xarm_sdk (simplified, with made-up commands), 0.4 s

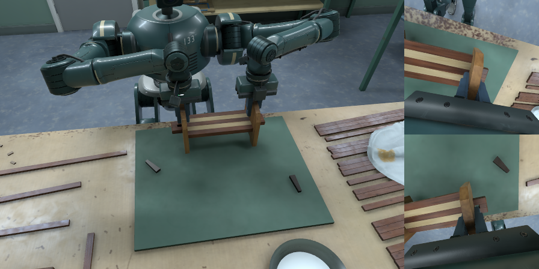R 369 12 122, 1 3 -100, 1 -100 -3, 14. L 366 228 120, 1 0 -100, -1 100 0, 14. Base. Camera 1035 -25 735, -69 10 -72, 14 99 0
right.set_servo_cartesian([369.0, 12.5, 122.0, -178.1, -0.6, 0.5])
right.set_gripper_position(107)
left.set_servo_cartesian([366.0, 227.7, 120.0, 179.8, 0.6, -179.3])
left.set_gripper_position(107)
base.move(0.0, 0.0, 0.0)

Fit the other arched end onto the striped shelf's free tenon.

right.set_servo_cartesian([368.5, 15.7, 117.9, -178.5, -0.6, 0.9])
right.set_gripper_position(0)
left.set_servo_cartesian([366.3, 225.8, 116.6, 180.8, 0.5, -179.3])
left.set_gripper_position(0)
